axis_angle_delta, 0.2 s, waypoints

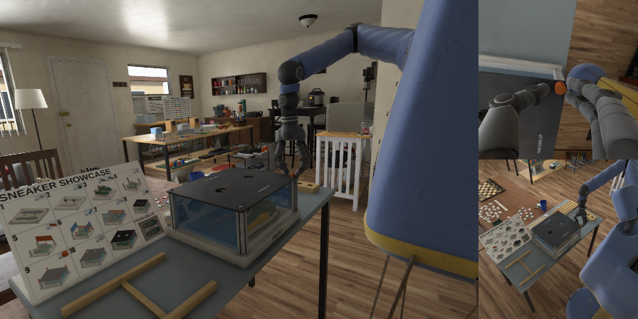R 527 -249 200, -7 0 -100, -99 -14 7, 29, tips 0 -28 176, 15 24 178, -15 24 178. Base. Camera 54 610 476, 64 -74 -23, -76 -65 -4

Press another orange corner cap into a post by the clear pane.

position: 1.2 0.1 2.6; rotation: 0.03 0.03 -1.00 2.0; gripper: 3.0; thumb: 0.0 0.0 0.1; index: 0.0 0.0 0.0; middle: 0.0 0.0 0.0
base: 0.0 0.0 0.0
